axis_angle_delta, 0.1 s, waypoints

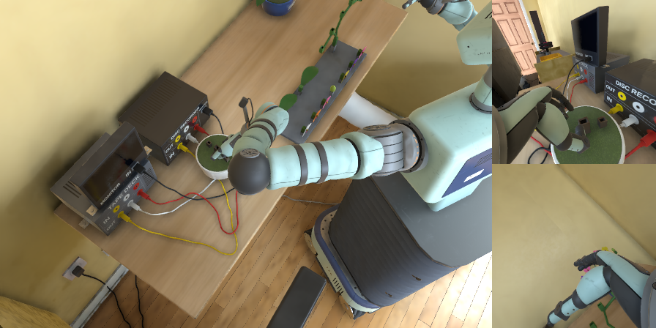R 489 -127 325, 7 99 12, 98 -9 19, 81, tips 13 -10 103, 18 89 104, 3 90 105. L 355 515 116, 51 27 -82, 46 -89 0, 19, tips 14 -17 91, 14 -61 92, 5 -37 61. Base. Camera -211 701 1182, 41 -20 -89, -44 -90 0

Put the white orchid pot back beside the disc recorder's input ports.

right position: 0.0 0.0 0.0
left position: -1.3 -0.7 2.6; rotation: -0.94 0.33 0.11 0.5; gripper: 1.9; thumb: 0.0 -0.1 0.0; index: 0.1 -0.1 0.0; middle: 0.0 0.0 0.1
base: 0.0 0.0 0.0
